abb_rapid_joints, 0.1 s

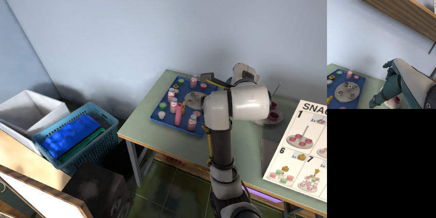R joints 32 12 131 -23 -89 35, 520 -364 263, 59 -19 -79, 56 -61 56, 72, tips 15 -12 123, 15 105 124, 6 43 74, -10 40 66, -22 39 59. Torso joints 236. Base. Head -14 37. Camera 146 -33 575, 68 -19 -71, -24 -97 3
MoveAbsJ [31.7,11.7,131.3,-23.2,-88.9,35.0], vmax, fine, tool0;
g_MoveTo 71.7;
Set_thumb [15.1,-12.3,123.0];
Set_index [15.4,105.4,123.8];
Set_middle [5.9,43.4,74.0];
Set_ring [-10.2,39.9,65.8];
Set_little [-21.7,38.9,59.5];
Set_torso [236.2];
Set_base [0.0,0.0,0.0];
Set_head [-14.1,37.2];

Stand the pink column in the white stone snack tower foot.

MoveAbsJ [32.4,6.9,128.7,-30.9,-94.8,47.5], vmax, fine, tool0;
g_MoveTo 71.5;
Set_thumb [14.9,-12.0,123.1];
Set_index [15.5,105.6,124.2];
Set_middle [5.8,42.8,74.5];
Set_ring [-10.2,40.0,66.2];
Set_little [-21.5,38.8,59.3];
Set_head [-14.0,37.2];
